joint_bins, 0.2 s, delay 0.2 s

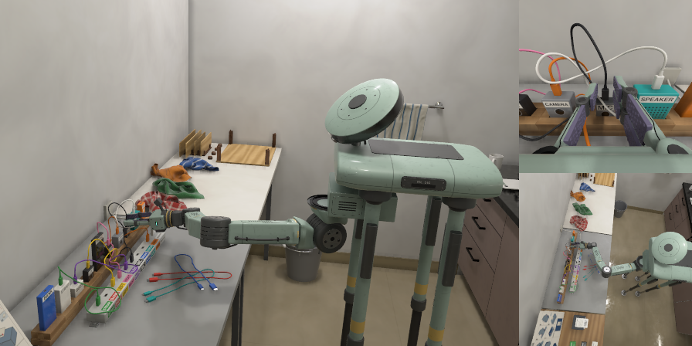R joints -25 95 106 96 -7 -68 76, 961 -190 923, 99 0 -16, 0 -100 0, 25. Torso joints 619. Base. Camera 281 1556 1734, 10 -94 -31, -99 -12 4

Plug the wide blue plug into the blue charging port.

112 141 121 158 109 123 134 82 124 128 128 128
